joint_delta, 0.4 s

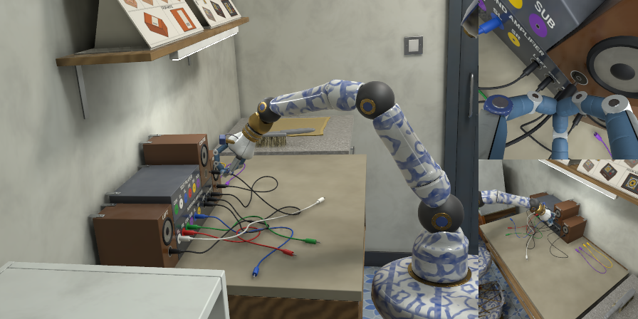R joints -3 23 -21 83 34 40 29, 693 -78 141, 65 9 -76, 38 -89 23, 0, tips 0 -9 133, 6 2 130, -6 6 134. Torso joints 381. Base. Camera 58 1396 687, 35 -89 -30, -94 -34 -8

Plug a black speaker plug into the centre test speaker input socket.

R491515489472482527529499t500508494i493497495m510491490 B500500500
